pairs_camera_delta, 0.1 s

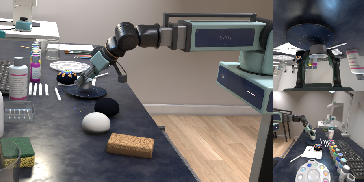R -183 -37 1332, -66 61 43, -37 23 -90, 52. Camera 419, 10 -95 -29

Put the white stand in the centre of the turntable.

position x=+4 y=+4 z=+20 rotation rx=+0.1 ry=+0.8 rz=+0.2 grip=-3
